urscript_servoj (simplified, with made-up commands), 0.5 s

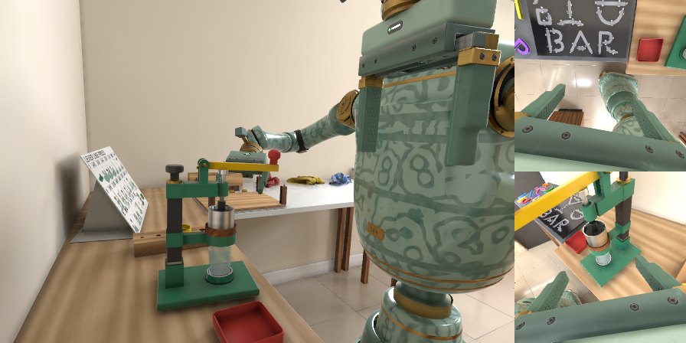R joints 26 70 -29 127 104 -49 -15, 433 -197 988, 38 73 -57, 89 -45 1, 110. L joints 141 67 -111 127 154 -118 98, 354 291 1130, 0 0 -100, 0 -100 0, 110. Torso joints 325. Base. Camera 561 528 1141, -23 -96 -15, -97 23 3
right: servoj([0.4466, 1.2187, -0.5039, 2.2152, 1.8182, -0.8627, -0.2671])
right: rq_move(0)
left: servoj([2.4614, 1.1711, -1.9415, 2.2166, 2.6952, -2.0604, 1.7092])
left: rq_move(0)
set_torso([0.325])
set_base([0.000, 0.000, 0.0000])

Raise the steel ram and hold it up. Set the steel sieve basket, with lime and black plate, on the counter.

right: servoj([0.5282, 1.0455, -0.6051, 2.1660, 1.6381, -0.9297, -0.1396])
right: rq_move(60)
left: servoj([2.3795, 0.8834, -1.8893, 2.1205, 2.6449, -1.8834, 1.7833])
left: rq_move(172)
set_base([0.000, 0.000, -0.0002])
